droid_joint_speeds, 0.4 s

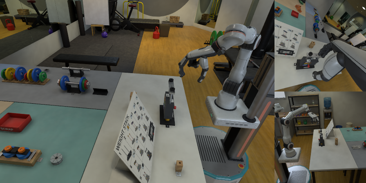R joints -52 0 80 -76 114 41, 461 295 354, 4 -2 -100, 86 -51 4, 80, tips 21 16 176, 34 117 178, 9 117 178, -14 57 94, -30 55 85. Torso joints 408. Base. Camera 690 1161 807, 7 -83 -56, -99 -10 3

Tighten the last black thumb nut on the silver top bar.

[-0.12, -0.09, 0.00, -0.14, 0.22, -0.08, 0.41, 0.000, 0.000, 0.000, 0.000, 0.000, 0.000, 0.000, 0.000, 0.000, 0.000, 0.000, 0.000, 0.000, 0.000, 0.000, 0.000, 0.000, 0.000, 0.000]
